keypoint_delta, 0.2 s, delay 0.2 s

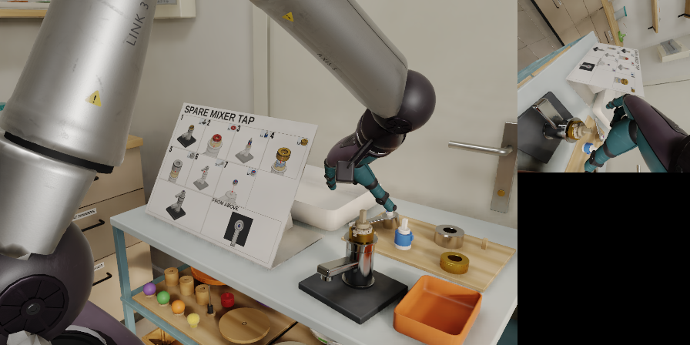R 165 276 686, 37 86 36, -66 -3 75, 72, tips 15 -12 123, 15 106 124, 6 44 78, -10 40 66, -22 40 60. Base. Camera 462, 0 32 95, 100 1 0

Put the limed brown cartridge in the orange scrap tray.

R502505501496500505503500497t500507501i500492501m500499497r500500499l500500500 B500500500
